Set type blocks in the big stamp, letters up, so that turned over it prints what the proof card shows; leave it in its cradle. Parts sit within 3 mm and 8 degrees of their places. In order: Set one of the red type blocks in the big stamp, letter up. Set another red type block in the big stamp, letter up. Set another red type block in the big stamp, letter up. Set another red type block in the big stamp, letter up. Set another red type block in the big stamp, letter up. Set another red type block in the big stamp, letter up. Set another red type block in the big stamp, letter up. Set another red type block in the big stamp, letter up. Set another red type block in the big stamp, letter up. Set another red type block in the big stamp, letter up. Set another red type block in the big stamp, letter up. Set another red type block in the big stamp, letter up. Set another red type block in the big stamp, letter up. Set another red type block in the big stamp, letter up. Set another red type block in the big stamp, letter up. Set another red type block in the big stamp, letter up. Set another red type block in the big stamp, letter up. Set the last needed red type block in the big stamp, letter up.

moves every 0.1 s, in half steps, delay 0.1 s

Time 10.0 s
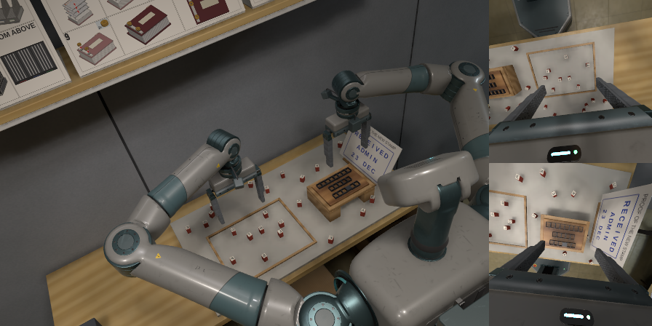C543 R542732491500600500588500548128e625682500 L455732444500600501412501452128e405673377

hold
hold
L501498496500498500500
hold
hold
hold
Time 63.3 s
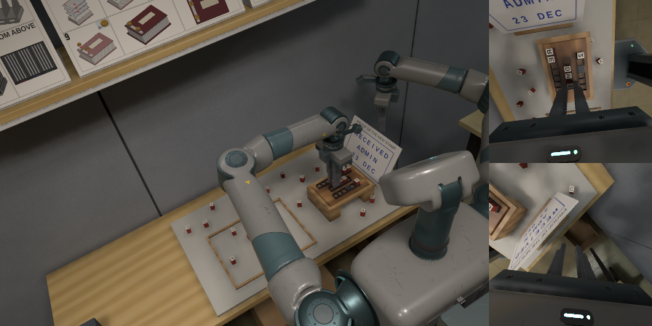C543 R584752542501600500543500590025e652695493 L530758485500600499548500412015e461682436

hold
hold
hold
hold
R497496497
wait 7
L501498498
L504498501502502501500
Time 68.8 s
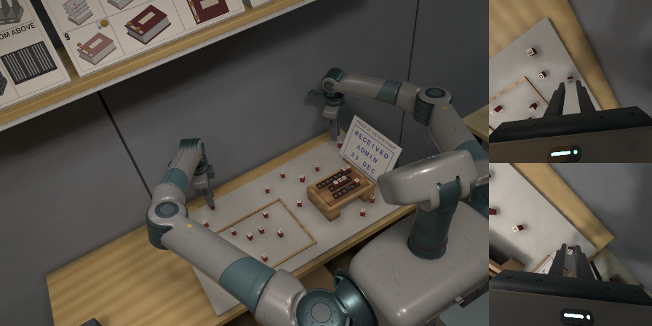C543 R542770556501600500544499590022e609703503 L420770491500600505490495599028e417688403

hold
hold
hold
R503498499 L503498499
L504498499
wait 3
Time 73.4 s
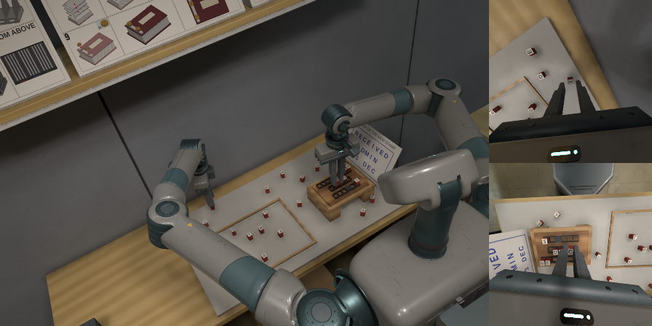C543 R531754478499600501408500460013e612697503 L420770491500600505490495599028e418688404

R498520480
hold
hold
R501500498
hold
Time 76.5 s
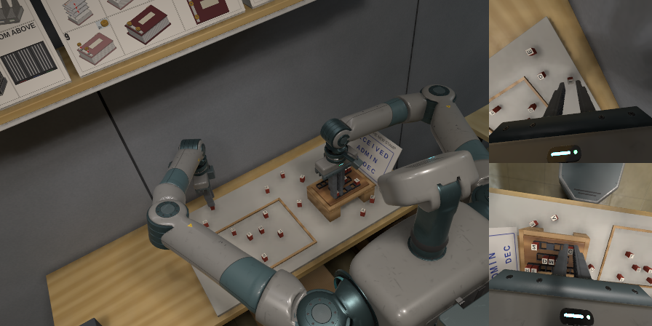C543 R531760475500600500412499453013e611701503 L420770491500600505490495599028e418688404

hold
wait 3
R501498498500500500514
R501498498500500500507
hold
R503498499
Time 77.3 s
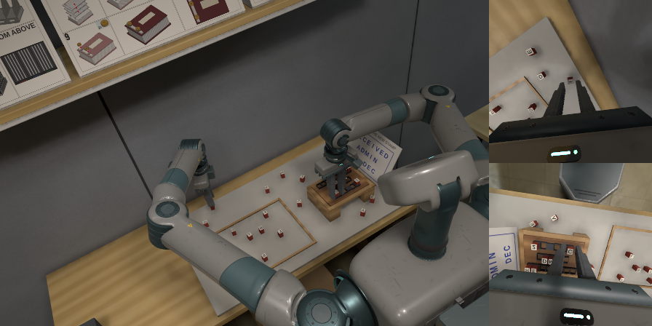C543 R531760475500600500412500453020e610701503 L420770491500600505490495599028e418688404

R503496499
R503484499
R500472500
R496466507499496502500
R485470522499490502500
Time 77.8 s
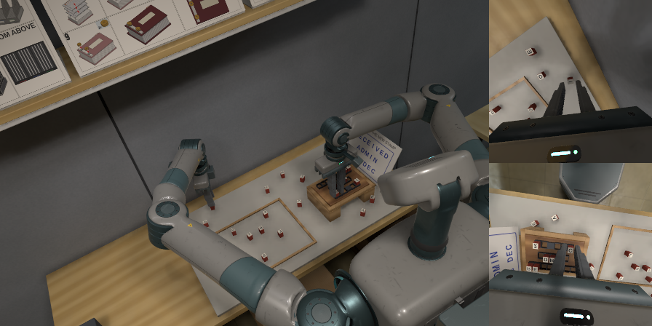C543 R530757475499600500412499453020e610699503 L420770491500600505490495599028e418688404

R464478556500478500500
R442490591500464500500
R423508620502452501500
R413530636502446501505
R413552638502442501500e422522494
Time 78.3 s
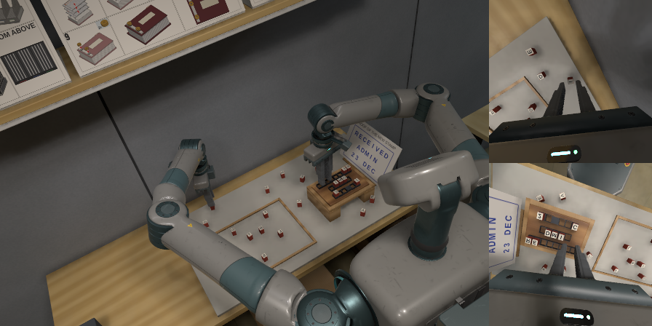C543 R519756492500600499425499433025e603699503 L420770491500600505490495599028e418688404

R419568632502444501503
R436570606502454501500
R453562577503466503500
R473542546503480503500
R487524521
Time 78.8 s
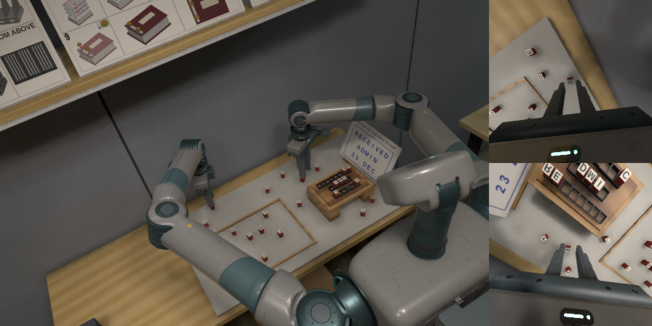C543 R507768512500600498448498415028e591704501 L420770492500600505490495599028e417688403

R496512507
hold
hold
hold
R503498499
hold
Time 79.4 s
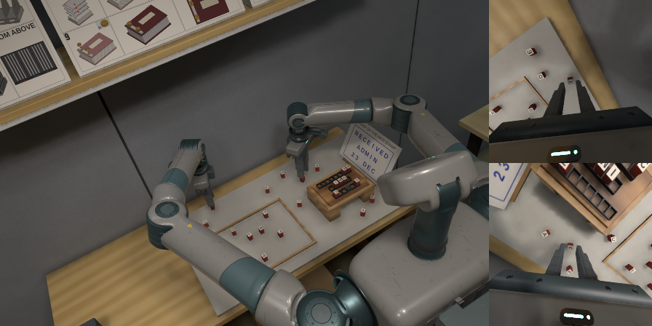C543 R506770513499600499449499414028e591705501 L420770491500600505490495599028e418688403

hold
R501512498
R499528497500498500500
R499540497
R501542498
R501532498
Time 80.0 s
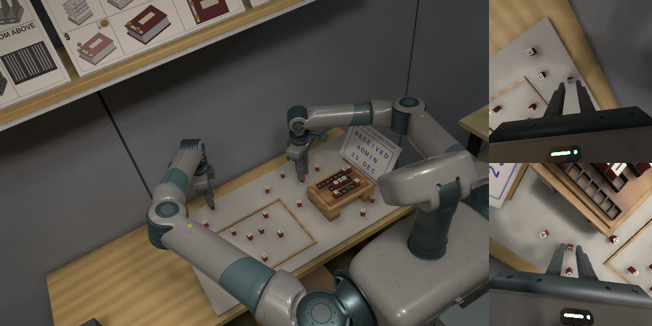C543 R506775513499600499450499414028e590708501 L420770491500600505490495599028e417688404

R503520499
hold
R503502499502500501481
hold
hold
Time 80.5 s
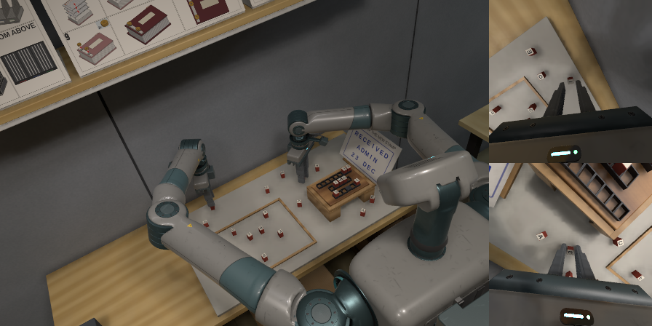C543 R506778513499600499450499414015e591710501 L420770491500600505490495599028e417688404

hold
R501496498
R501484498500502500500
R504468495500506500500
R514448488500524500500
R530434478500544500500e527466506
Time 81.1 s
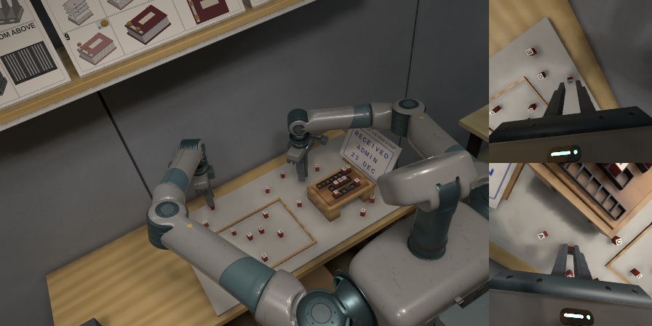C543 R506775513499600500446499416015e591708501 L420770492500600505490495599028e417688404

R547430464500574500500
R561432452498596499500
R571436447498612499500
R574438444498620499500
R577444440498624499500e566474504
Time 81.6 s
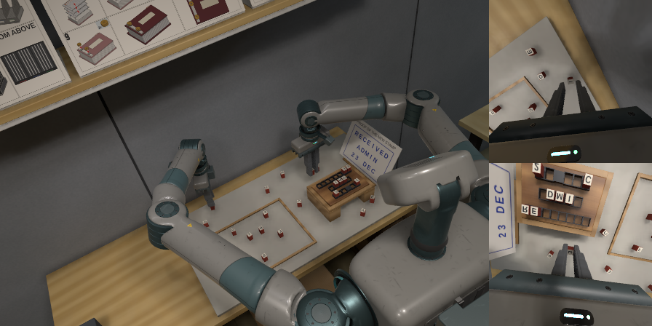C543 R517762505499600501407499463015e603702502 L420770491500600505490495599028e418688404

R580448439498624499500
R583456436498624499500
R585462435498624499500
R586470433498626499500
R585476435498622499500
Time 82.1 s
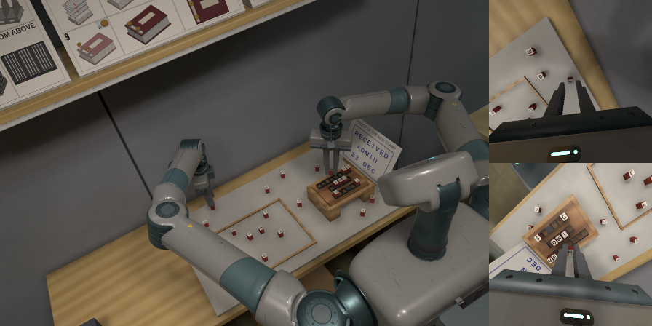C543 R533753493499600502411498545015e617698502 L420770491500600505490495599028e418688404

R575490440498610499500
R564504451496590499500
R542522465496562499500
R526534479499536497500
R512530489e504512499
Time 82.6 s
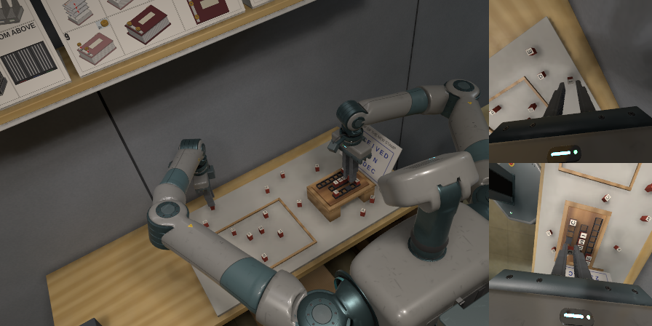C543 R544755484499600501449499586015e626699501 L420770491500600505490495599028e418688404

R506520494
R503510497500502500500
hold
R501500498
hold
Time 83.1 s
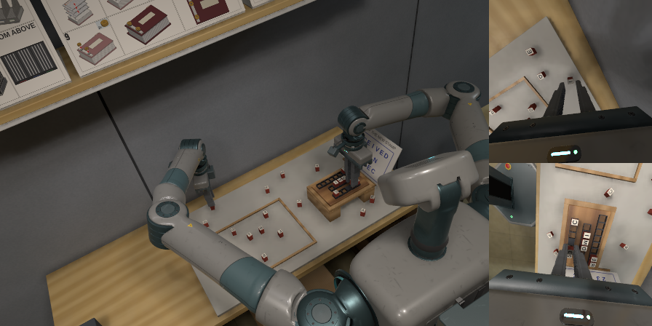C543 R545757484500600501452499587015e627699501 L420770492500600505490495599028e418688404

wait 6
R501500498
R501504498
R501508496
R501510496
R501510498
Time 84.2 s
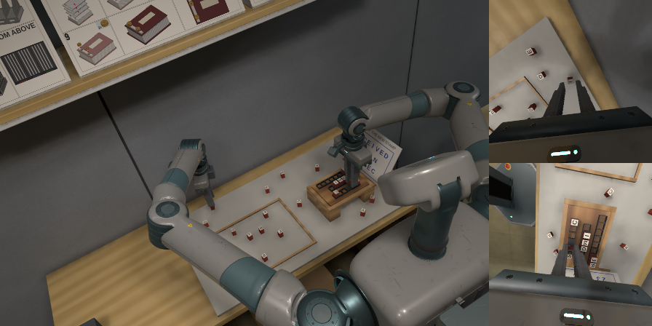C543 R545758483500600501451499587015e627700501 L420770492500600505490495599028e418688404

R501510498
R501512498
hold
R501506498
hold
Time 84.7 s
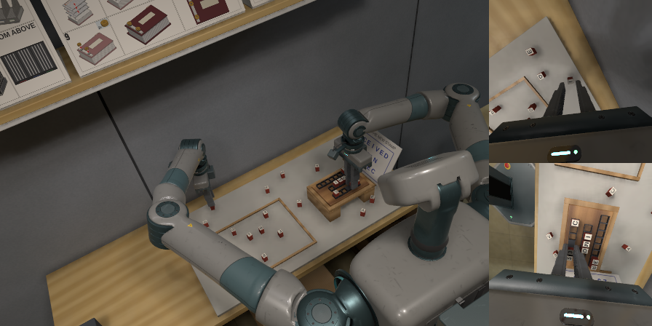C543 R545761483500600501451499587015e627701501 L420770491500600505490495599028e418688404

hold
R501502498500500500514
R501502498500500500507
R501496498
R501482498
R499468497
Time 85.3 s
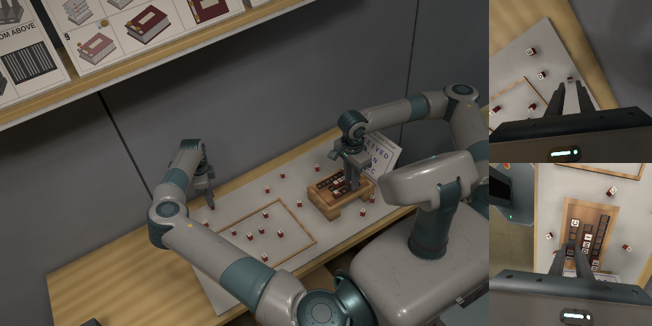C543 R545761483500600501451499587022e627701501 L420770492500600505490495599028e418688404

R490464497500494500500
R477468499500486500500
R442478499500462500500
R406490498500438500500
R368502499500414500500
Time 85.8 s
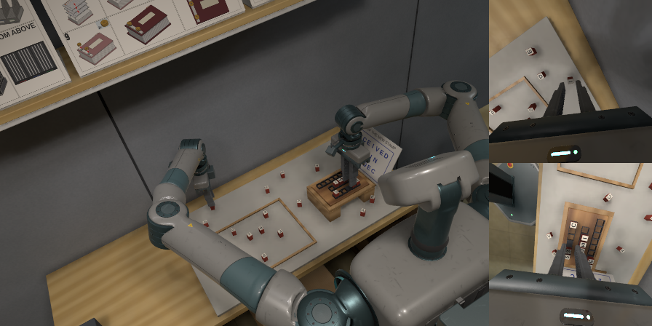C543 R540755484500600501442499581022e619699502 L420770491500600505490495599028e418688404

R344514497500398500504e346506502
R335522497500392500500
R338530495501394503500
R365538496501410503500
R401552496501432503500
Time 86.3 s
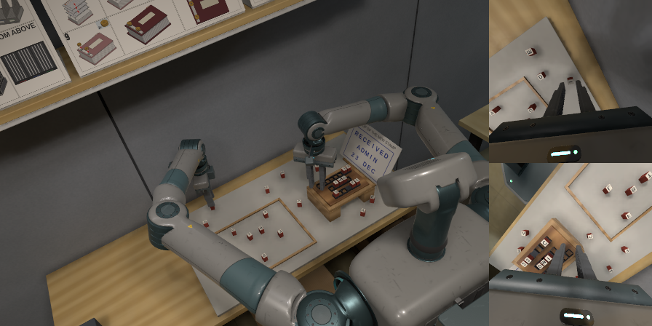C543 R513758484501600500406501534026e595700502 L420770492500600505490495599028e418688404

R442558499501458503500
R471556499501478503503
R490540499
R498524499501498503500
hold
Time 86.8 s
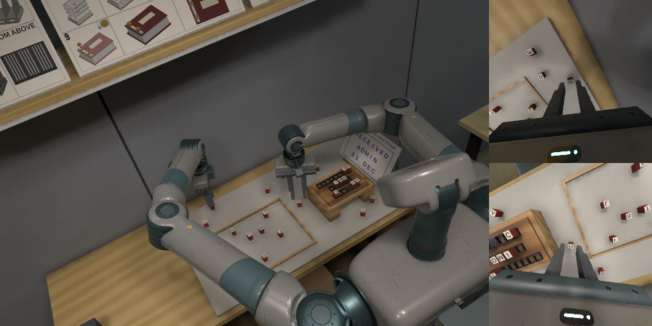C543 R499769483500600500400500503029e583706499 L420770491500600505490495599028e418688403

hold
R503500499
hold
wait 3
R504498501
hold
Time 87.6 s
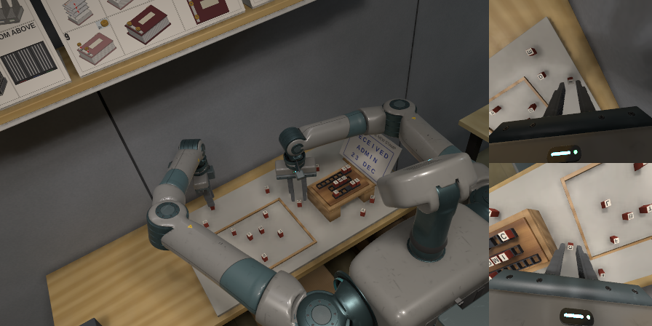C543 R499770483499600500400499503029e583707499 L420770491500600505490495599028e418688403

hold
hold
hold
R503514499
R501530498
R501542498
